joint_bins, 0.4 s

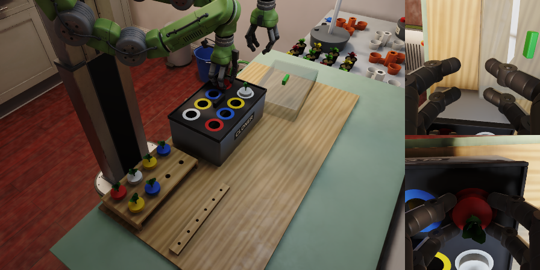R joints -40 18 30 67 116 152 67, 461 119 144, 0 0 -100, 1 100 0, 32, tips 19 -24 146, 18 24 146, -18 22 146, -18 -22 146. L joints 15 -11 83 40 120 148 -71, 502 312 199, 0 0 -100, 100 8 0, 25, tips 19 20 146, 18 -20 146, -18 -21 146, -18 21 146. Torso joints 813. Base. Camera 934 -642 774, -43 56 -71, 82 58 -3

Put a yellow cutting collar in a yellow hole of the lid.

137 92 215 91 86 175 77 80 128 126 128 128 130 128 128 132 128 128 125 128 128 127 129 128 128 128 128 50 128 128 128 128 128 128 128 128 128 128 128 128 128 128 128 128
